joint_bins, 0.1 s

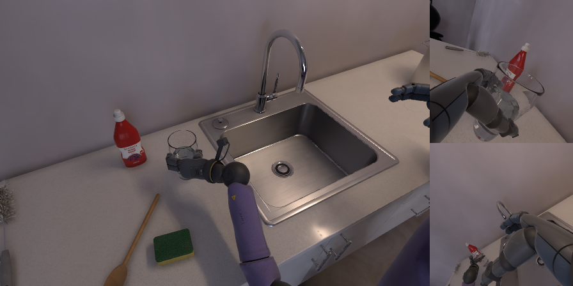R joints 81 15 -53 142 23 -96 143, 399 36 321, 29 94 -17, 95 -30 -2, 83, tips 17 -11 104, 26 92 107, 7 92 107. L joints 45 40 -20 87 -4 -62 124, 695 478 95, 90 -11 -43, -13 -99 0, 74, tips 14 4 106, 26 -85 107, 7 -85 107. Torso joints 307. Camera 183 607 667, 64 -29 -71, -43 -90 -3

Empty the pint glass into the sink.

128 128 128 128 128 128 128 255 128 128 128 128 128 128 128 128 128 132 129 128 130 131 123 125 181 128 128 128 128 128 128 128 128 128 128
